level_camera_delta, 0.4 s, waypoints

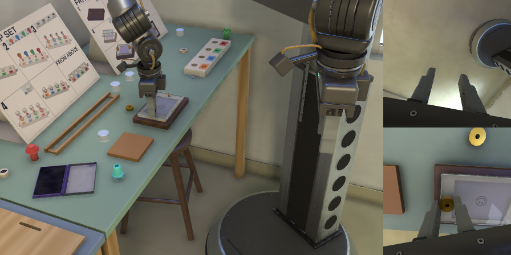R -137 733 1151, 0 100 0, 9 0 100, 23. L 203 430 585, 0 100 0, 18 0 98, 40. Base. Camera 781, -1 57 82, 100 3 0

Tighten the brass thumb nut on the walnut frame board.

R500501500500511500477 L499500500 B500500500
